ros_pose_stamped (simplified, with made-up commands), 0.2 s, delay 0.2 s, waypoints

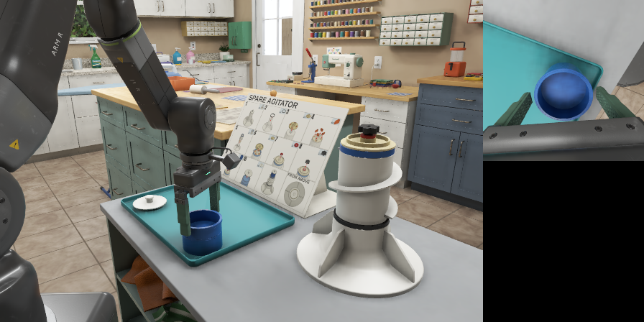R 429 -230 72, 0 0 -100, -89 46 0, 106. Base. Camera -296 -319 437, 95 0 -31, -1 -100 -2
pose: {position: {x: 0.4292, y: -0.2302, z: 0.0716}, orientation: {x: -0.518, y: 0.855, z: -0.002, w: 0.000}}
gripper: {position: 0.1056}
base: {forward: 0.0000, left: 0.0000, turn_left: 0.000}

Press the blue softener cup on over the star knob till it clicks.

pose: {position: {x: 0.4286, y: -0.2303, z: 0.0526}, orientation: {x: -0.517, y: 0.856, z: 0.003, w: 0.000}}
gripper: {position: 0.0836}
base: {forward: 0.0000, left: -0.0001, turn_left: 0.000}
